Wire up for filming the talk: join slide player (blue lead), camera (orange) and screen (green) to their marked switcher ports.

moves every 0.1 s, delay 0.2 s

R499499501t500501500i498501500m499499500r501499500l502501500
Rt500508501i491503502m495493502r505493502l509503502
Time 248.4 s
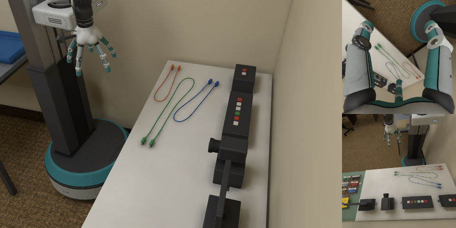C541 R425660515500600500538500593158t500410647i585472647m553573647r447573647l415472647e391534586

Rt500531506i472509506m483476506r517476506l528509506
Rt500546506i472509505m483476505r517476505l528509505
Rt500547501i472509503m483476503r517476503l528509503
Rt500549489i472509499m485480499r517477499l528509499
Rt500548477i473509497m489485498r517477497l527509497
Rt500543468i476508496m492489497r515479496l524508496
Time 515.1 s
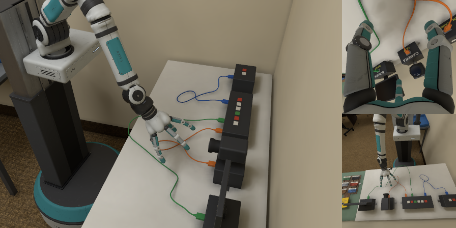C541 R504721464557581485578441479158t500409647i586472647m553572647r447573647l414472646e426586512

hold
hold
hold
hold
hold
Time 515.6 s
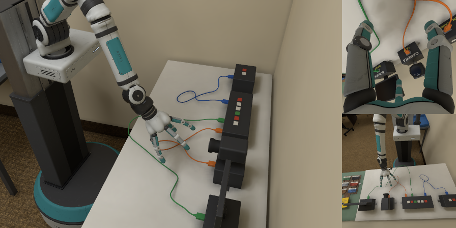C541 R504721464557581485578441479158t500409647i586472647m553572647r447573647l414472646e426586512

done
